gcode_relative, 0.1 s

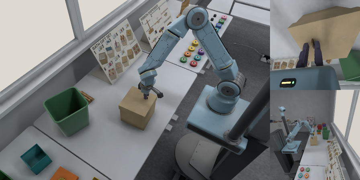R 434 233 183, -1 0 -100, -8 100 0, 17. Base. Camera 101 884 1093, 34 -55 -76, -85 -53 1

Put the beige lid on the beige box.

G91 G1 X-4.4 Y-2.3 Z18.0 A0.0 B0.0 C0.0 S56.3
